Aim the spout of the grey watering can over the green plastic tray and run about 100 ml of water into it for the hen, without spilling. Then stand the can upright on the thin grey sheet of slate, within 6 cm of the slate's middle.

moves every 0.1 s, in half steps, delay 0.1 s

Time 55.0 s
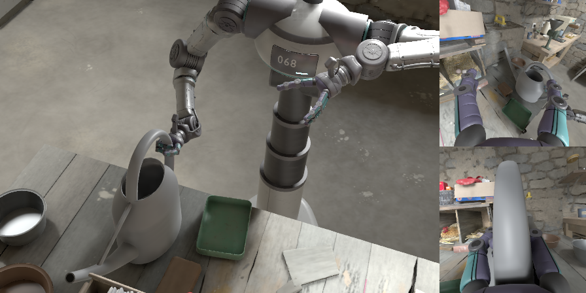C547 R468736466468460414406500535000t500490595i508487563m492486564e480731553 L538670438414529458456497590083t500550596i508451597m492451597e630653463

Rt500511494i500499491
Ri500498493
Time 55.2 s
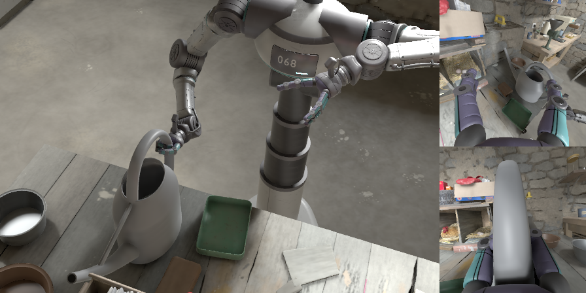C547 R468736466468460414406500535000t500502591i508487563m492486565e480731553 L538670438414529458456497590083t500550596i508451597m492451597e630653463

Ri500497494
Ri500496495
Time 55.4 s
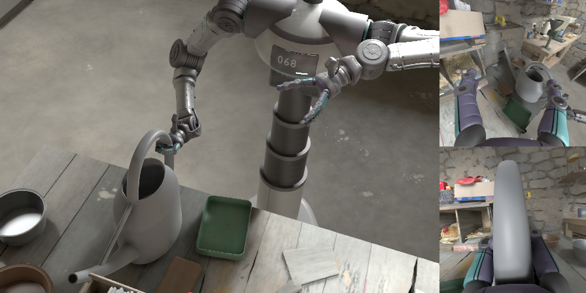C547 R468736466468460414406500535000t500503589i508487563m492486565e480731554 L538670438414529458456497590083t500550596i508451597m492451597e630653463

Ri500496496
Ri500496497
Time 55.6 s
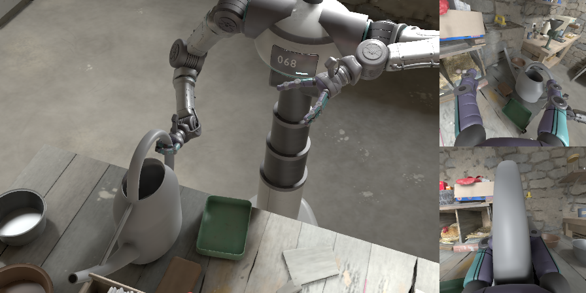C547 R468736466468460414406500535000t500504589i508486564m492486565e480731554 L538670438414529458456497590083t500550596i508451597m492451597e630653463

Ri500496497
Ri500497497
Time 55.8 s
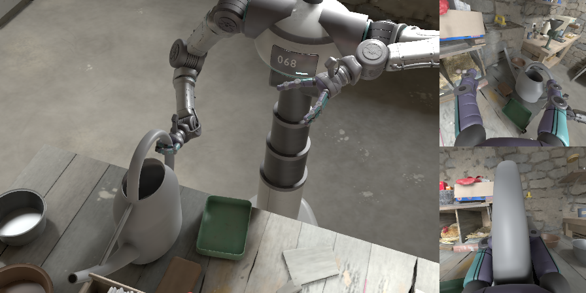C547 R468736466468460414406500535000t500503589i508485564m492486565e480731554 L538670438414529458456497590083t500550596i508451597m492451597e630653463

Ri500498497
Ri500499496
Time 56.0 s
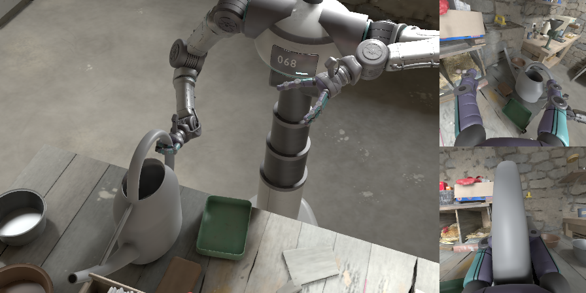C547 R468736466468460414406500535000t500503589i508485565m492486565e480731554 L538670438414529458456497590083t500550596i508451597m492451597e630653463

R502496500495496503500
R502492500491494504500t500502500i500500495
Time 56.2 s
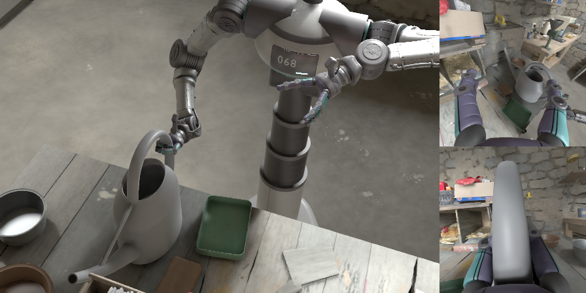C547 R468736466469459414406500534000t500504589i508486565m492486565e480731553 L538670438414529458456497590083t500550596i508451597m492451597e630653463

R500484500489494504500t500501500i500500494
R500474498489494504500
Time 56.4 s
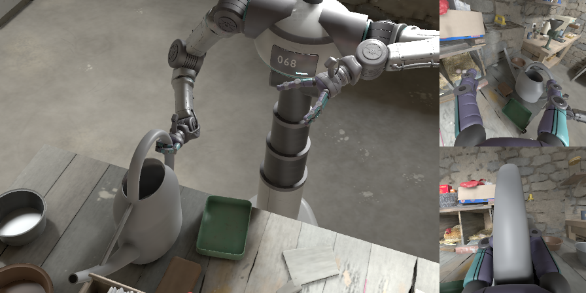C547 R468735466471456415405500532000t500504589i508486565m492486565e480731553 L538670438414529458456497590083t500550596i508451597m492451597e630653463

R499464504491494502500i500499492
R495454511496496501500i500498490
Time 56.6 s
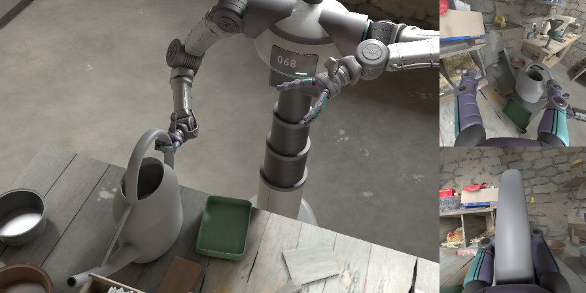C547 R468733466474454415405500530000t500503590i508488567m492486565e479730553 L538670438414529458456497590083t500550596i508451597m492451597e630653463

R491448523498494502500i500497487m500498498
R486442534498490502500t500502499i500497485
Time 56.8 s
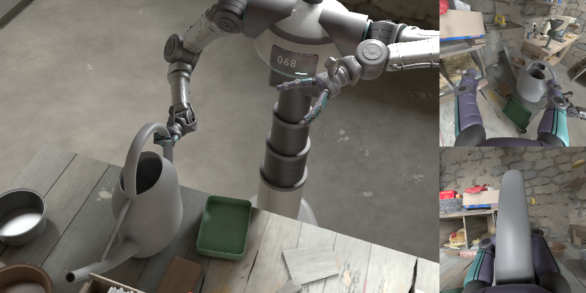C547 R467728467475455414404500528000t500503590i508487567m492487565e477728555 L538670438414529458456497590083t500550596i508451597m492451597e630653463

R479446549500486500500i500497484m500497498
R477452560502482500500i500497482m500497497e446400541
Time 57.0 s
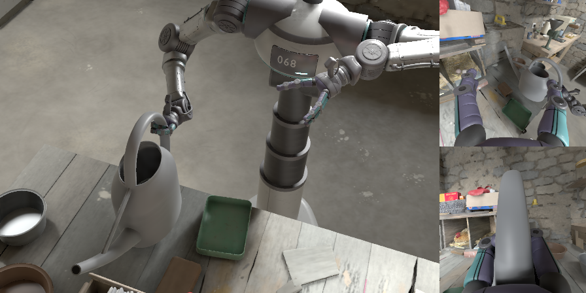C547 R466723472479457412403500524000t500503590i508487566m492486565e473723560 L538670438414529458456497590083t500550596i508451597m492451597e630653463

R476460562502480500500i500497482m500496497e452394532
R478468561502480500500e475412529
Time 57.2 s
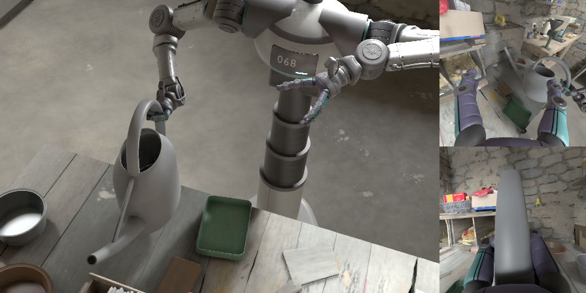C547 R463719479485461409401500516000t500503590i508487565m492486565e467711565 L538670438414529458456497590083t500550596i508451597m492451597e630653462

R478470563502478500500e505438542
R475468574504474501500e523442552
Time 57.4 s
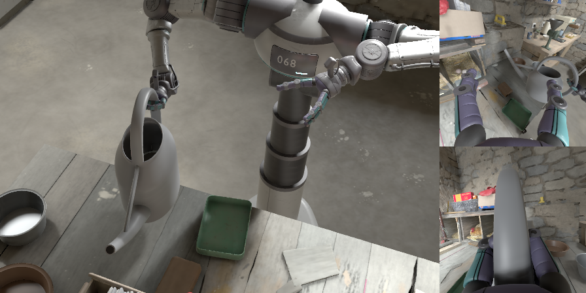C547 R461716485492464407400500508000t500503590i508486565m492485565e464700569 L538670438414529458456497590083t500550596i508451597m492451597e630653463

R473468584506472501500 L502498502
R474468582508472502500
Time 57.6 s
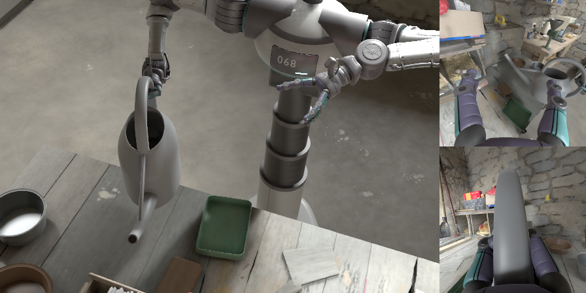C547 R459713493502468405400500498000t500503590i508486564m492485565e467694575 L538670438414529458456497590083t500550596i508451597m492451597e630653463

R477470577512472503500
R483472570514472503500
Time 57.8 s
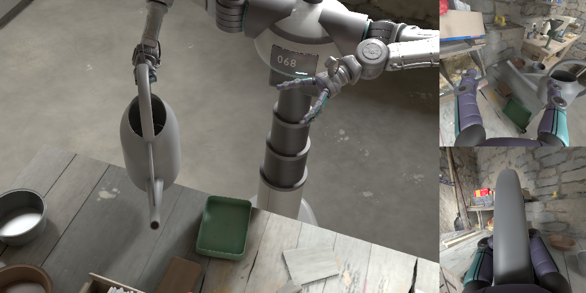C547 R456710502513474404401500487000t500503590i508486564m492485565e470686579 L538670438414529458456497590083t500550596i508451597m492451597e630653463

R490474565514472503500
R495478562515474505500
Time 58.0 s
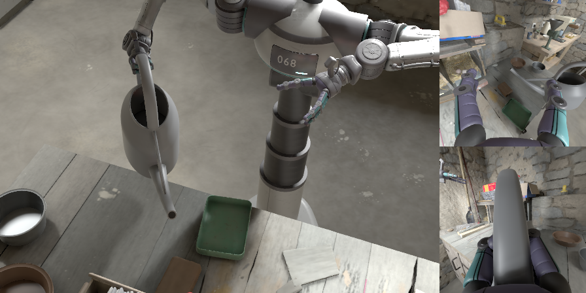C547 R455708509523482404403500476000t500502590i508486564m492485565e472680581 L538670438414529458456497590083t500550596i508451597m492451597e630653463

R497482559515474505500
R502484556515476505500
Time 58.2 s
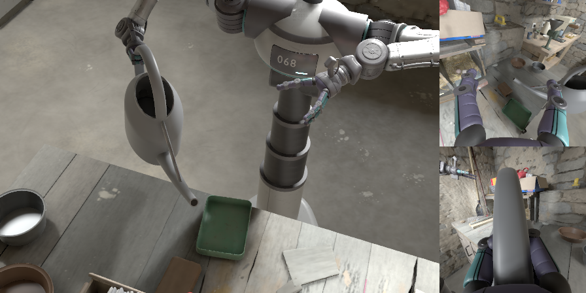C547 R455706516533490406406500467000t500502590i508486564m492485565e474676582 L538670438414529458456497590083t500550596i508451597m492451597e630653463

R505488550513478507500
R507490544511480506500
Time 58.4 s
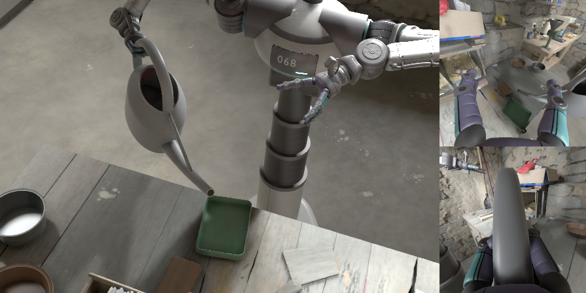C547 R455705522542498409409500458000t500502590i508485564m492485565e475672582 L538670438414529458456497590083t500550596i508451597m492451597e630653463

R508492539509482506500
R508494528507488504500
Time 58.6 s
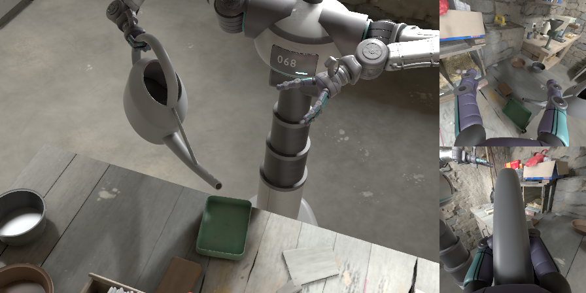C547 R456705526549504413413500451000t500502590i508486564m492485565e475670583 L538670438414529458456497590083t500550596i508451597m492451597e630653463

R506496520503492503500
R506496511500494500500
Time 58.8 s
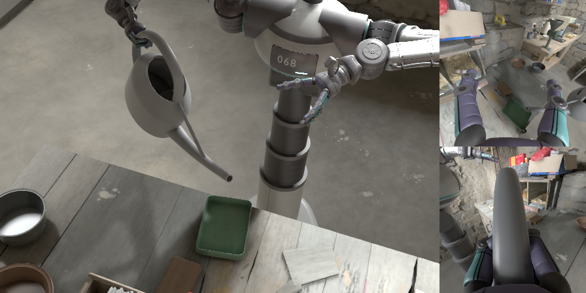C547 R457705529552509415415500448000t500502590i508485564m492485565e476669583 L538670438414529458456497590083t500550596i508451597m492451597e630653463

R503498507i500501501m500502499
Ri500502502
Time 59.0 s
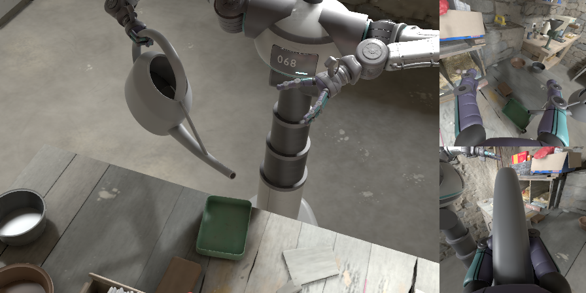C547 R457705530554510416416500446000t500502590i508485564m492485565e476668583 L538670438414529458456497590083t500550596i508451597m492451597e630653463

Ri500503502m500502499
Ri500501498
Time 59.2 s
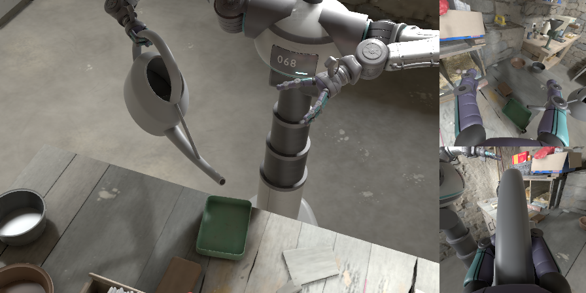C547 R457705530554509416416500446000t500504589i508488568m492487565e476668583 L538670438414529458456497590083t500550596i508451597m492451597e630653463

R502496498496500499500t500501500i500498494m500499499
Ri500497491m500497498
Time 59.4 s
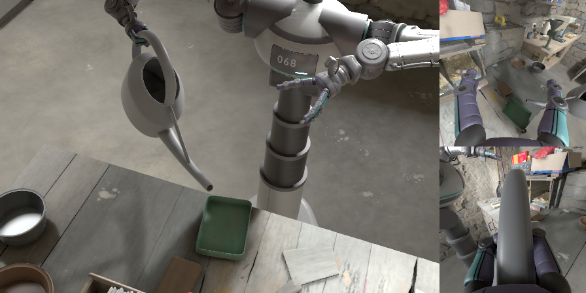C547 R457705530554509416416500446000t500504589i508489569m492488565e476668583 L538670438414529458456497590083t500550596i508451597m492451597e630653463

Rm500496498
Rt500501499m500495498
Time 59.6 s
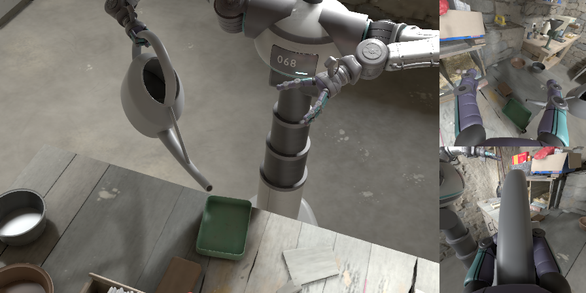C547 R457705530554509416416500446000t500504590i508489568m492487564e476668583 L538670438414529458456497590083t500550596i508451597m492451597e630653463

R502496498498498500500
R503498495500498500500
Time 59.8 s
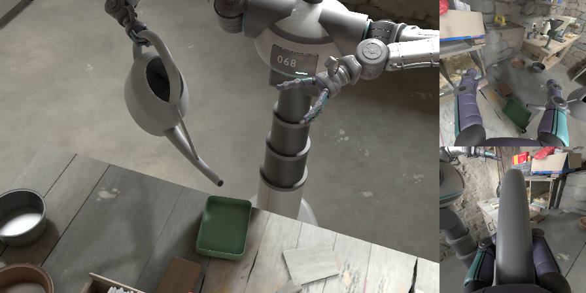C547 R457705530554509416416500446000t500503590i508488567m492486565e476668583 L538670438414529458456497590083t500550596i508451597m492451597e630653463

R504498493502500502500
R506500493503500503500
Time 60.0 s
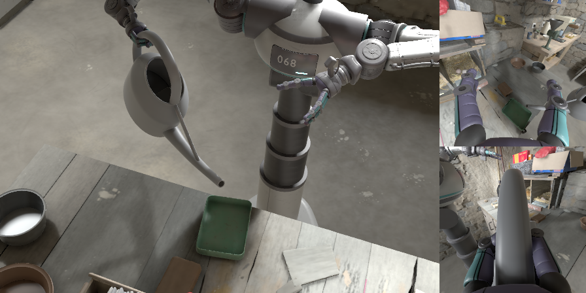C547 R458705530554510417416500445000t500503590i508488567m492485565e476668583 L538670438414529458456497590083t500550596i508451597m492451597e630653463

R508500493505498503500e497486493
R508500492505498503500e497486493
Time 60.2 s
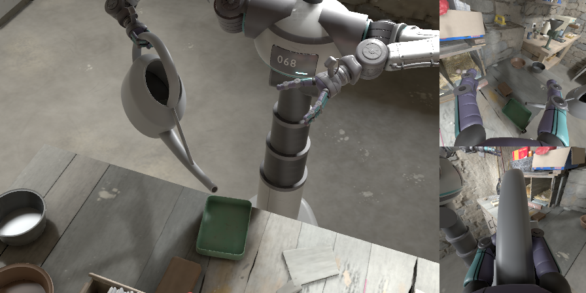C547 R458706529554513417416500445000t500503590i508488567m492485565e476668583 L538670438414529458456497590083t500550596i508451597m492451597e630653463

R508500490505498505500e500494498
R508500490505498505500
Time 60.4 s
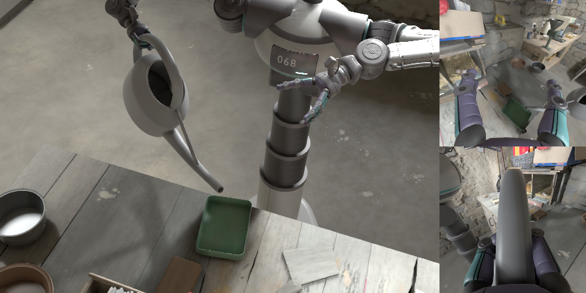C547 R459706528555517418417500445000t500503590i508488567m492485565e476666582 L538670438414529458456497590083t500550596i508451597m492451597e630653463

R506502489505498503500
R506502489505500503500
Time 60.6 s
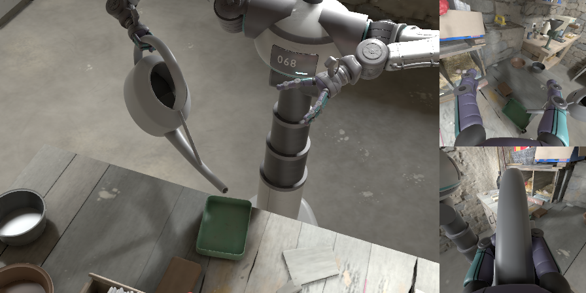C547 R460706527555520419417500444000t500503590i508488567m492485565e476665582 L538670438414529458456497590083t500550596i508451597m492451597e630653463

R506500489503500503500
R506500491503500503500
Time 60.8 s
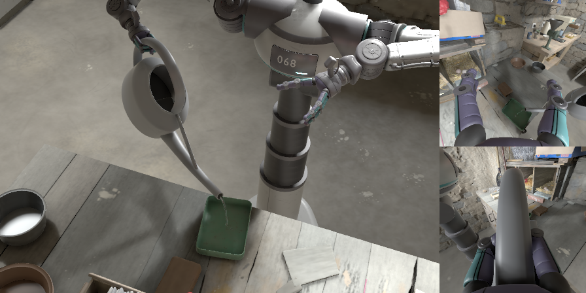C547 R460707525555523420417500444000t500503590i508488567m492485565e476664581 L538670438414529458456497590083t500550596i508451597m492451597e630653463

R506500493503500503500
R505498497
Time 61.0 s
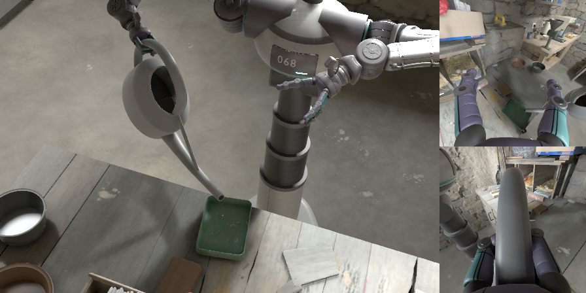C547 R461708524555525420417500444000t500503590i508488567m492485565e476664581 L538670438414529458456497590083t500550596i508451597m492451597e630653463

R502498498
R502498498500500500500
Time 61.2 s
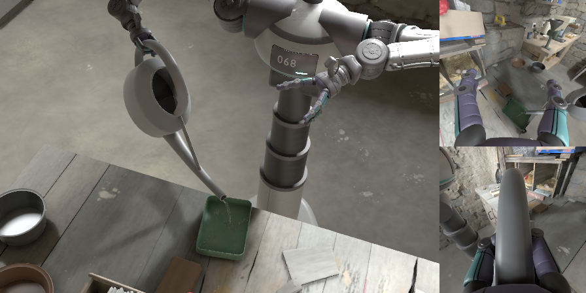C547 R461708524554526420417500444000t500503590i508488567m492485565e476664581 L538670438414529458456497590083t500550596i508451597m492451597e630653463

hold
R500496500
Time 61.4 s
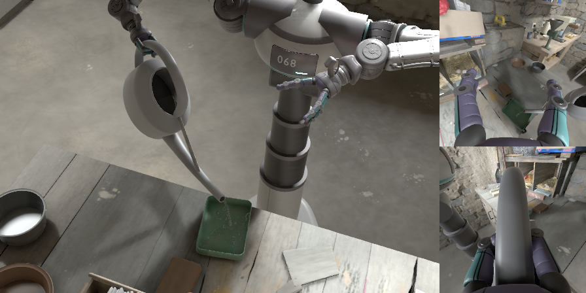C547 R461708524554526420417500444000t500503590i508488567m492485565e476664581 L538670438414529458456497590083t500550596i508451597m492451597e630653463

hold
hold
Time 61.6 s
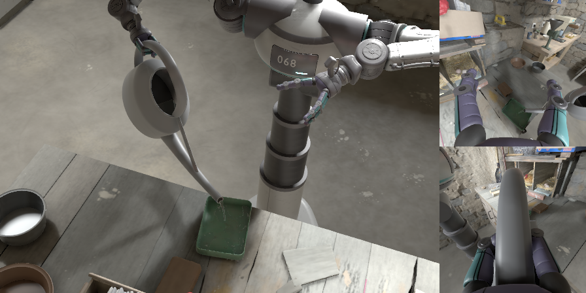C547 R461708524554527420417500444000t500503590i508488567m492485565e476663581 L538670438414529458456497590083t500550596i508451597m492451597e630653463

hold
hold
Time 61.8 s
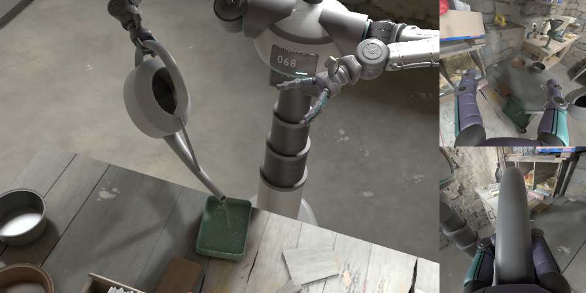C547 R461708524554527420417500444000t500503590i508488567m492485565e476663581 L538670438414529458456497590083t500550596i508451597m492451597e630653463

hold
hold
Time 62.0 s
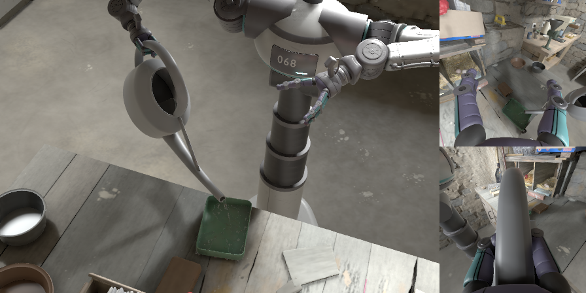C547 R461708524554527420417500444000t500503590i508488567m492485565e476664581 L538670438414529458456497590083t500550596i508451597m492451597e630653463

hold
hold
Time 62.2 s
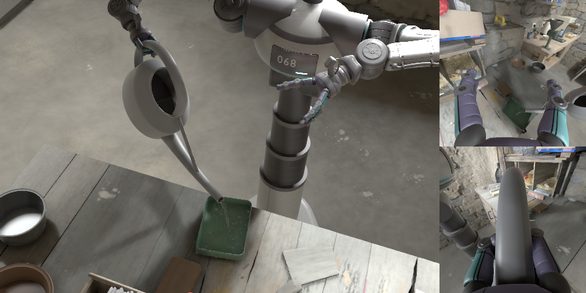C547 R461708524554527420417500444000t500503590i508488567m492485565e476664581 L538670438414529458456497590083t500550596i508451597m492451597e630653463

hold
hold
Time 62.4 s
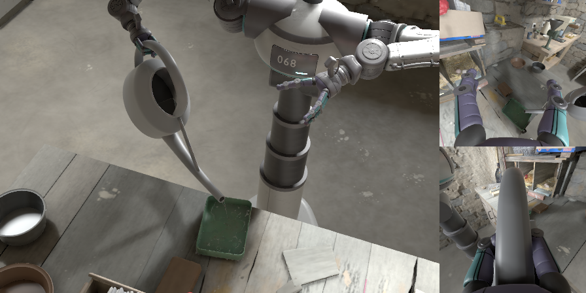C547 R461708524554527420417500444000t500503590i508488567m492485565e476664581 L538670438414529458456497590083t500550596i508451597m492451597e630653463

hold
hold
